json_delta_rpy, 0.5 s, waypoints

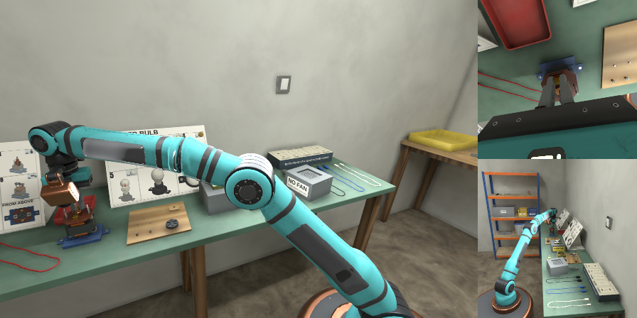R 829 598 105, 0 -2 -100, -37 -93 2, 11. Camera 63 644 521, 66 -65 -39, -69 -72 2

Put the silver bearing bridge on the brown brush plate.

{"arm": {"position": {"x": 1.0, "y": 1.1, "z": 0.1}, "rotation": {"roll": 0.4, "pitch": -0.1, "yaw": 0.0}, "grip": 0.23}}
